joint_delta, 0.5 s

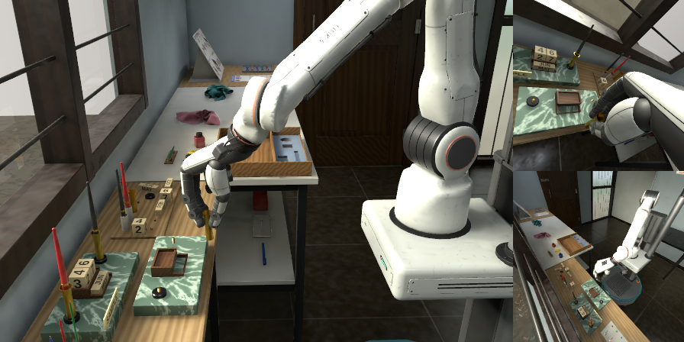R joints -18 0 129 141 -46 -75, 541 51 127, -1 -1 -100, 79 -61 0, 3, tips 21 55 176, 33 81 178, 8 78 178, -14 62 80, -31 59 72. Torso joints 478. Base. Camera 458 903 592, -2 -92 -39, -100 2 -1

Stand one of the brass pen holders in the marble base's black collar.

R428615377511503497497t500513495i498492497m500494497r500500500l501500501 B500500500
